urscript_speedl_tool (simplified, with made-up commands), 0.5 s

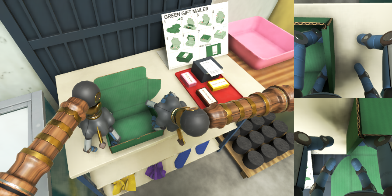R 53 631 436, -28 71 64, -85 -50 17, 64, tips 0 -41 178, 44 3 179, 1 42 179, -37 0 177. L -195 687 332, -4 100 -1, -38 -3 -92, 92, tips 0 55 179, 55 3 179, -2 -57 179, -55 0 179. Base. Camera 1530, 0 78 62, 100 0 0

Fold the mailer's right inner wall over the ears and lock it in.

right: speedl(in_tool([-0.002, -0.021, -0.004, 0.22, -0.16, 0.26]), a=5)
right: rq_move(163)
right: set_thumb([0.000, 0.000, 0.000])
right: set_index([0.001, -0.007, -0.001])
right: set_middle([0.002, -0.016, -0.004])
right: set_ring([0.000, 0.000, 0.000])
left: speedl(in_tool([-0.001, 0.000, 0.001, 0.00, 0.00, 0.00]), a=5)
left: rq_move(156)
left: set_thumb([0.000, 0.000, 0.000])
left: set_index([0.000, -0.006, 0.000])
left: set_middle([0.003, 0.005, 0.000])
left: set_ring([0.000, 0.000, 0.000])
set_base([0.000, 0.000, 0.001])
